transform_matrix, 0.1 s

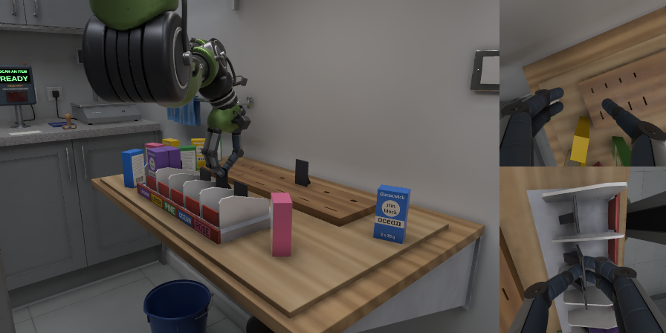R 378 49 123, -15 0 -99, -99 0 15, 0, tips 0 -7 143, 12 7 146, -12 7 146. L 659 392 181, 30 -2 -95, -43 -90 -12, 56, tips 0 37 145, 12 -36 147, -12 -36 147. Base. Camera -72 -621 338, 60 76 -25, 78 -62 0
right matrix: 0.002 -0.989 -0.149 0.378 -1.000 -0.001 -0.004 0.049 0.004 0.149 -0.989 0.123; gripper: 0.000; thumb: 0.000 -0.007 0.143; index: 0.012 0.007 0.146; middle: -0.012 0.007 0.146
left matrix: 0.852 -0.430 0.299 0.659 -0.445 -0.895 -0.018 0.392 0.276 -0.118 -0.954 0.181; gripper: 0.056; thumb: 0.000 0.037 0.145; index: 0.012 -0.036 0.147; middle: -0.012 -0.036 0.147
base: 0.000 0.000 0.000

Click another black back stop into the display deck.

right matrix: 0.002 -0.988 -0.156 0.379 -1.000 0.000 -0.011 0.049 0.011 0.156 -0.988 0.115; thumb: 0.000 0.027 0.118; index: 0.012 -0.023 0.126; middle: -0.012 -0.025 0.126
left matrix: 0.852 -0.430 0.299 0.659 -0.445 -0.895 -0.018 0.392 0.276 -0.118 -0.954 0.180; thumb: 0.000 0.037 0.146
